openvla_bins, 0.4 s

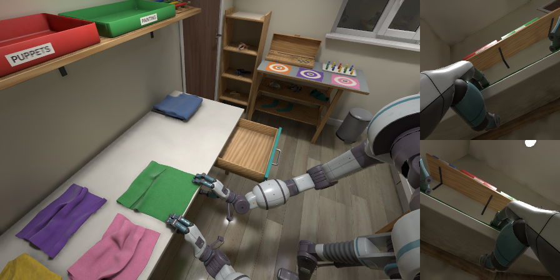R -67 235 1024, -95 -11 31, -11 -78 -61, 57, tips 21 20 153, 30 97 154, 6 98 154. L -161 369 874, -86 -24 46, 13 77 63, 57, tips 22 -19 153, 30 -96 154, 6 -97 155. Base. Camera 1649, 4 -73 -68

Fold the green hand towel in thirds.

136 130 125 128 128 128 116 128 128 128 127 127 128 128 128 128 137 132 126 128 128 128 119 128 128 128 127 128 129 128 128 128 128 128 128
